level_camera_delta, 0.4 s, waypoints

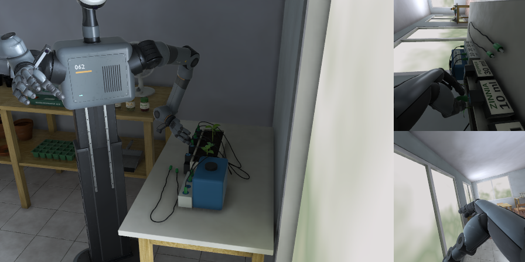R -406 361 992, 76 47 -45, -24 -44 -87, 96, tips 17 -13 122, 29 106 123, 6 107 125, -18 107 121. L -26 879 1731, 82 56 -10, -3 22 98, 2, tips 16 -34 123, 25 -61 125, 6 -45 64, -14 -43 56. Base. Camera 997, 0 43 90, 100 -1 0

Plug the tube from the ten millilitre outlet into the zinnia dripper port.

R500500500 L501496499501500500504t500504500i500500500m500501503r500500502 B500500500
